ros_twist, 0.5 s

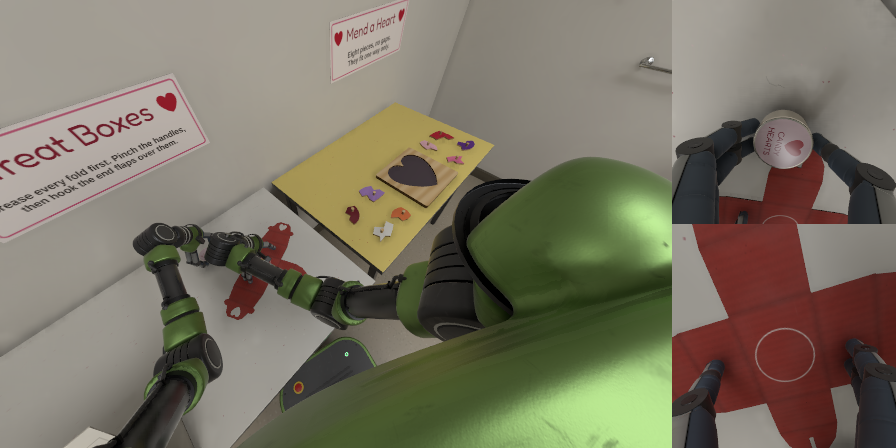R 545 24 795, 0 0 -100, -51 86 0, 126, tips 0 -75 146, 12 74 147, -12 74 147. L 668 182 815, 0 0 -100, 75 -67 0, 53, tips 0 36 145, 12 -34 147, -12 -34 147. Base. Camera 95 -36 1570, 49 -29 -82, -51 -86 0

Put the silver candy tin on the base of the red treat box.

right_twist: {linear: {x: -0.019, y: -0.012, z: 0.042}, angular: {x: 0.29, y: -0.18, z: -0.34}}
right_gripper: {position: 0.096}
right_thumb: {thumb_x: 0.000, thumb_y: 0.034, thumb_z: -0.002}
right_index: {index_x: 0.000, index_y: -0.034, index_z: -0.001}
right_middle: {middle_x: 0.000, middle_y: -0.035, middle_z: -0.003}
left_twist: {linear: {x: 0.000, y: 0.000, z: 0.000}, angular: {x: 0.00, y: 0.00, z: 0.00}}
left_gripper: {position: 0.038}
left_thumb: {thumb_x: 0.000, thumb_y: 0.000, thumb_z: 0.000}
left_index: {index_x: 0.000, index_y: 0.000, index_z: 0.000}
left_middle: {middle_x: 0.000, middle_y: 0.000, middle_z: 0.000}
cmd_vel: {linear: {x: 0.000, y: 0.000}, angular: {z: 0.000}}
